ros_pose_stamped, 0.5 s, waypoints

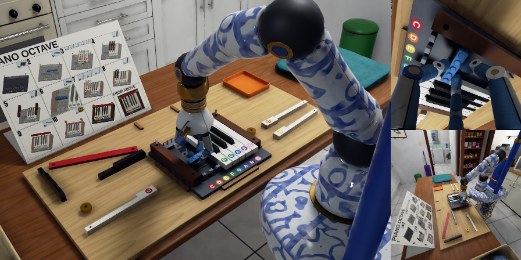R 400 154 75, 2 -6 -100, 100 -2 2, 18, tips 0 -19 147, 13 9 146, -14 9 146. Base. Camera -248 689 765, 62 -51 -59, -64 -76 -2
pose: {position: {x: 0.3998, y: 0.1538, z: 0.0752}, orientation: {x: 0.714, y: 0.700, z: -0.014, w: 0.029}}
gripper: {position: 0.0183}
thumb: {thumb_x: 0.0000, thumb_y: -0.0190, thumb_z: 0.1472}
index: {index_x: 0.0132, index_y: 0.0086, index_z: 0.1456}
middle: {middle_x: -0.0142, middle_y: 0.0088, middle_z: 0.1458}
base: {forward: 0.0000, left: 0.0000, turn_left: 0.000}

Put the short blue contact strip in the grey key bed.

pose: {position: {x: 0.4037, y: 0.1524, z: 0.0593}, orientation: {x: 0.711, y: 0.703, z: -0.010, w: 0.029}}
gripper: {position: 0.0031}
thumb: {thumb_x: 0.0000, thumb_y: -0.0112, thumb_z: 0.1442}
index: {index_x: 0.0123, index_y: 0.0047, index_z: 0.1446}
middle: {middle_x: -0.0132, middle_y: 0.0052, middle_z: 0.1448}
base: {forward: 0.0000, left: -0.0002, turn_left: 0.000}
